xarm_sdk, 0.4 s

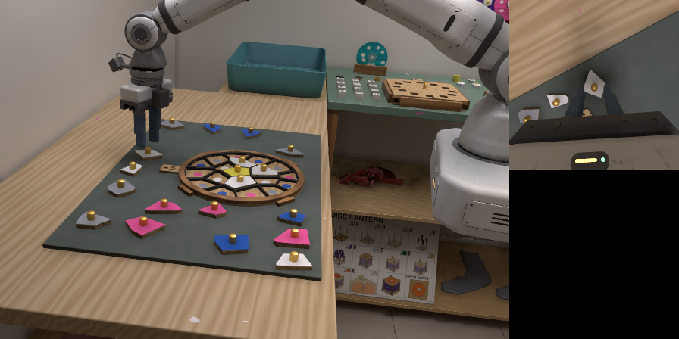R 755 117 49, 0 0 -100, -22 -98 0, 32. Camera 269 1085 447, 23 -89 -39, -96 -28 7
arm.set_servo_cartesian([754.7, 117.3, 49.3, -180.0, -0.1, -12.6])
arm.set_gripper_position(251)

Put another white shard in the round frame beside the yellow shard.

arm.set_servo_cartesian([755.1, 117.4, 32.3, -180.0, -0.1, -12.6])
arm.set_gripper_position(255)
